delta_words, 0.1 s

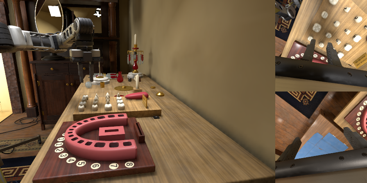R -328 11 202, 0 100 0, 46 0 89, 110. L -212 142 713, -1 100 -1, 87 1 50, 30. Base. Camera 298, 0 26 97, 100 -1 0

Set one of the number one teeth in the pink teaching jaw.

R up 1 L right 4 down 14 away 47 cw 7
